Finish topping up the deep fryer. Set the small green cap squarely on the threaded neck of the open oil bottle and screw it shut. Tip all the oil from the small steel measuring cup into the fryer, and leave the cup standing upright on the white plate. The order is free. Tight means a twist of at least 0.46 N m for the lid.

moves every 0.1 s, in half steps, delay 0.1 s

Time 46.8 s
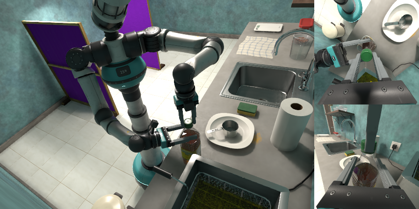C540 R508663394595515528528499404060e405657425 L502650390500600500598501519036e538600447

L501500503503510499500
R499506502502496501492
L501500503501506498500
hold
hold
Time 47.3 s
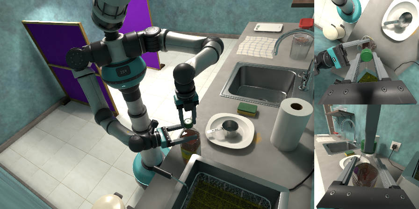C540 R508663394595515528528499404060e405657425 L502650390499600500599501516036e538601447

hold
hold
R500500500500500500500
hold
hold
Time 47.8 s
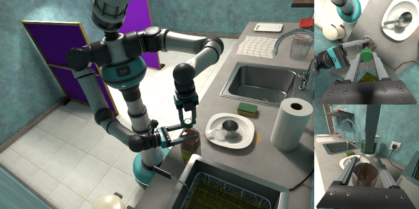C540 R508663393595515527527500404061e404657425 L502650390499600500599501515036e538601447

L501500503
R500500500500500500500
hold
hold
hold
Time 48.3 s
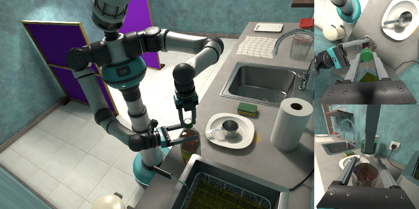C540 R508663393595515527527499404062e404658426 L502650390499600500599501514036e538600447

R500500500500498500518 L501500503501502498514
hold
L502500501
L501500498500500500500
hold
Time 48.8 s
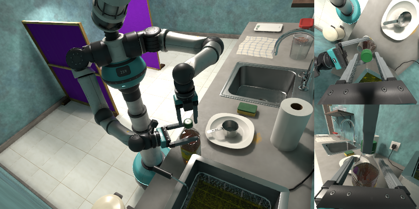C540 R508663393595515527528499404080e404657425 L502650391500600500599500513050e538600447

R489500498502496501500 L500500500496496499500
R471500493501494503500 L500500500489490498500
R446496483 L501498498483482496500
R425490476 L501498498476474493500
R419488477 L501498498471470490500
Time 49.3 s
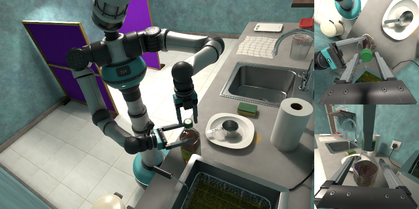C540 R502662392594516530530500405080e400657424 L503649390501600493598500521050e539601450

R423486478 L501498498471470490500
R438488480 L503498499473472489500
R454492486 L503498499476474489500
R473496494 L502500501481480489500
L502500501487484491460
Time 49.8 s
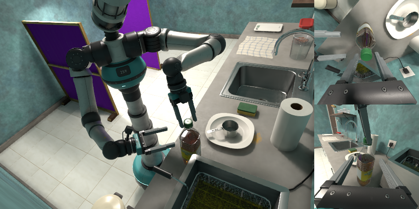C540 R483659386594516530530500405080e387657422 L503649390517593468588500548050e542602455

R498500499 L500500500492490494460
L500500500497496498460
L500500500500500500463
hold
hold
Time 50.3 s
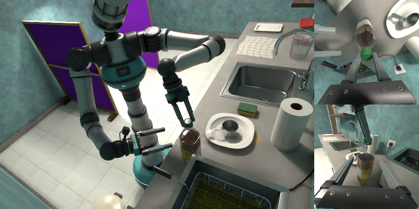C540 R482659386594516530530500405080e387657422 L503649390522591464585500553036e542602454

L507488497
L517478492
L541470479498500499500
L564466468
L580472462
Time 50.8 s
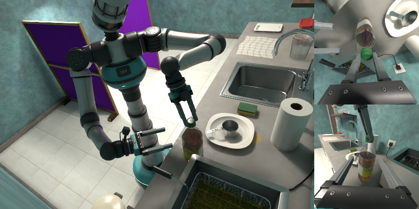C540 R482659385594516530530500405080e387657422 L509646387522591465585499553035e543600457

L584482460497500498500
L585490459
L585492459
L584494460
L583494459
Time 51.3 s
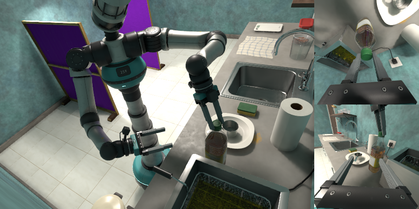C540 R482659385594516530530500405080e387657422 L533643376523591465585499553035e544600459

L583494459
L580494460
L573496462
L567498465
L559502470
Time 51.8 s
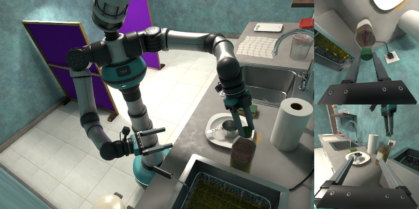C540 R482659385594516530530500405080e387657422 L555644365523591465585499553035e541600452

L549506473
L535510480
L519510486
L506508494
L499508497500500500519
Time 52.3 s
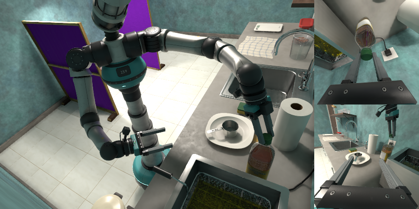C540 R482659385594516530530500405080e387657422 L566648359523591464585499553035e538601447

L500504500
hold
hold
hold
hold
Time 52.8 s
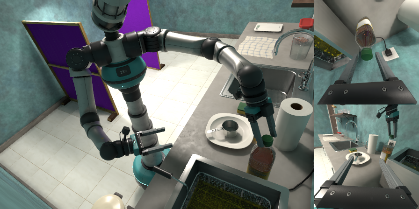C540 R482659386594516530530500405080e387657422 L566649359523591464585499553054e538601446

L499500502500500500504
L496486507
L490468515500500500509
L479452527
L471444540502500501507
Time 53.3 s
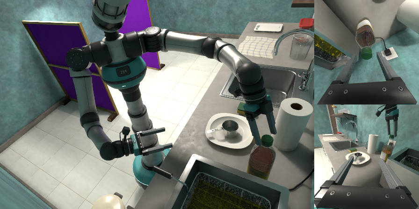C540 R482659386594516530530500405080e387657422 L564644361523591464585499553067e540599450

L463448552
L459458557500500500504
L461468555
L462476549
L469486539
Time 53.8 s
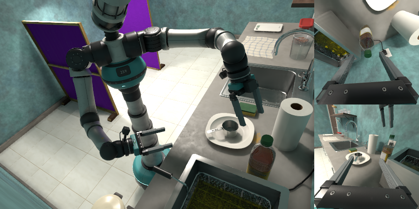C540 R482659386594516530530500405080e387657422 L554632376524590464585499553078e545596463

L478492529
L489496517
hold
L498500499
hold
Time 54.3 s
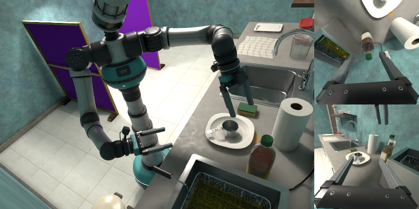C540 R482659386594516530530500405080e387657422 L550631381523590464585499553078e546596467

hold
hold
hold
hold
hold
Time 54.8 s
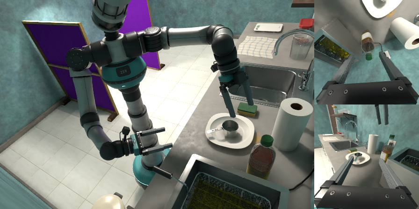C540 R482659386594516530530500405080e387657422 L550631381523591465585499553078e546596466

hold
hold
hold
hold
hold
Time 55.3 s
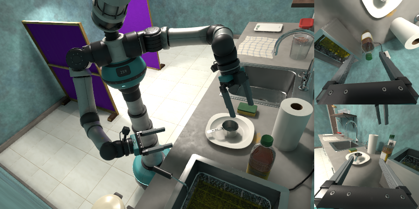C540 R482659386594516530530500405080e387657422 L550631381523591464585499553078e546596466

hold
hold
hold
hold
hold
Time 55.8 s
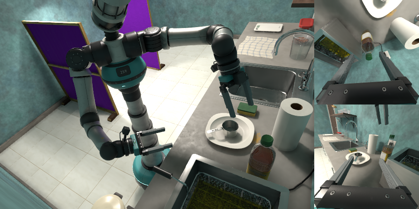C540 R482659386594516530530500405080e387657422 L550631381523591464585499553078e546596466

done
